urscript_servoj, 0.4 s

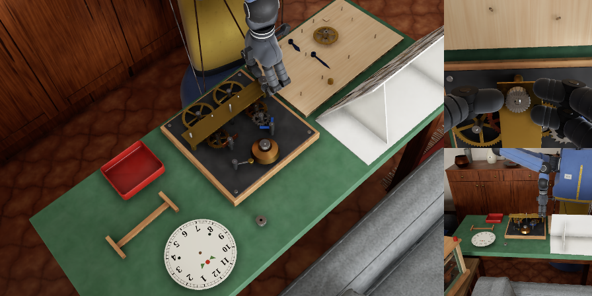R joints 119 36 -112 124 -74 17 164, 622 -143 914, -1 0 -100, 98 20 -1, 28, tips 0 -26 159, 15 24 160, -15 24 160. Torso joints 551. Camera 1396 -490 1929, -52 13 -84, 39 91 -10
servoj([2.0802, 0.6307, -1.9582, 2.1623, -1.2871, 0.3015, 2.8634])
rq_move(209)
set_thumb([0.000, -0.026, 0.159])
set_index([0.015, 0.024, 0.160])
set_middle([-0.015, 0.024, 0.160])
set_torso([0.551])

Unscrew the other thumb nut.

servoj([2.1071, 0.6226, -1.9934, 2.1679, -1.2564, 0.3027, 2.8444])
rq_move(226)
set_thumb([0.000, -0.021, 0.159])
set_index([0.015, 0.019, 0.160])
set_middle([-0.015, 0.019, 0.160])
